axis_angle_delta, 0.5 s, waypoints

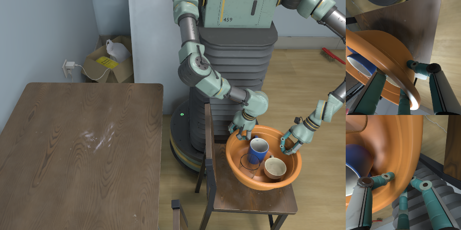R 358 21 606, -21 -14 -97, -78 -57 25, 14, tips 0 -31 147, 6 4 146, -6 4 146. L 435 224 577, 17 -46 -87, -32 81 -49, 2, tips 0 16 145, 4 2 144, -5 2 144. Camera 1195 -261 1603, -69 0 -73, 0 100 1

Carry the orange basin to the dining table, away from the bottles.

right position: -1.5 -1.4 20.7; rotation: -0.07 0.06 -1.00 5.7; gripper: 0.0; thumb: 0.0 0.7 -0.2; index: -0.5 -0.3 -0.3; middle: 0.6 -0.3 -0.3
left position: 0.4 -2.2 21.3; rotation: -0.25 -0.24 -0.94 6.1; gripper: 3.1; thumb: 0.0 -2.7 -1.7; index: -3.1 1.4 -2.8; middle: 3.1 1.3 -2.8
